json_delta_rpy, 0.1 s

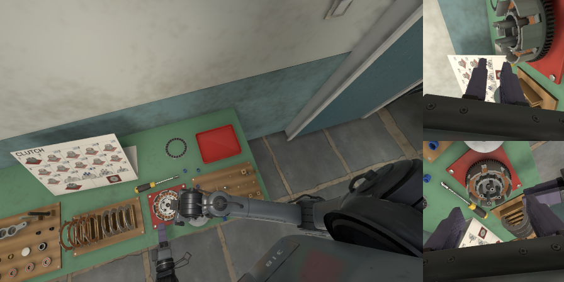R 306 45 981, 21 26 -94, -70 71 5, 94. L 299 157 893, 88 -38 -29, -13 39 -91, 22. Base. Head -39 69. Camera 203 -36 1774, 28 -23 -93, -64 -77 0

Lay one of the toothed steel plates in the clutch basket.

{"left": {"position": {"x": 0.6, "y": 12.8, "z": 4.8}, "rotation": {"roll": 6.8, "pitch": -0.4, "yaw": -2.7}}}
